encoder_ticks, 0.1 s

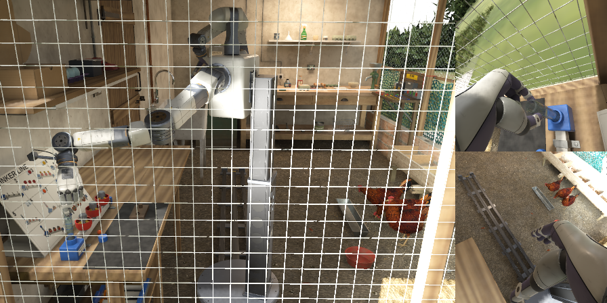R joints -17 142 51 139 -48 98 28, 300 -251 1350, 38 -8 -92, -61 -77 -18, 96, tips 15 -12 123, 21 106 124, 4 106 125, -13 107 122, -28 104 102. L joints 21 65 -16 56 31 -94 108, 368 769 1022, 1 2 -100, 65 -76 -1, 10, tips 15 -29 124, 15 -64 126, 7 -45 63, -10 -43 56, -22 -42 51. Torso joints 895. Base. Camera -456 1618 1571, 29 -91 -31, -95 -31 1
1849,3661,2624,3631,1499,3168,2363,96,15,-12,123,21,106,124,4,106,125,-13,107,122,-28,104,102,2290,2789,1863,2688,2401,984,3280,10,15,-29,124,15,-64,126,7,-45,63,-10,-43,56,-22,-42,51,895,0,0,2048

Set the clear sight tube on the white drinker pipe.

1849,3661,2624,3631,1499,3168,2363,96,15,-12,123,21,106,124,4,106,125,-13,107,122,-28,104,102,2291,2789,1862,2688,2401,983,3279,0,15,-33,123,15,-60,125,7,-45,63,-10,-43,56,-21,-42,51,895,0,0,2048
